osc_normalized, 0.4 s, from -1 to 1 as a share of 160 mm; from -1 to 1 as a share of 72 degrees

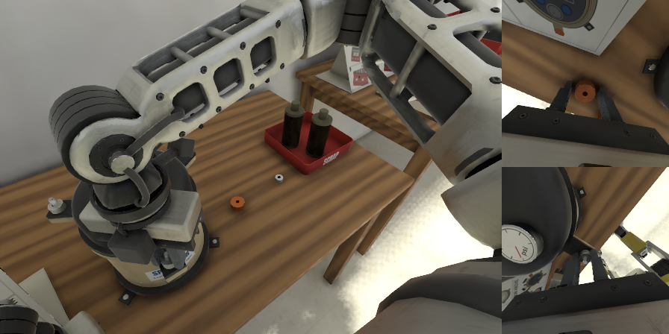R 300 -13 184, -1 0 -100, -59 -81 0, 21. L 265 154 19, 0 0 -100, 42 -91 0, 48. Base. Camera 112 -39 509, 62 -34 -70, -48 -88 0

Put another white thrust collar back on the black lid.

[0.000, 0.001, -0.007, 0.000, 0.000, 0.000, 0.13, -0.002, -0.001, -0.007, 0.000, 0.000, 0.000, 0.86, 0.000, 0.000, 0.000]
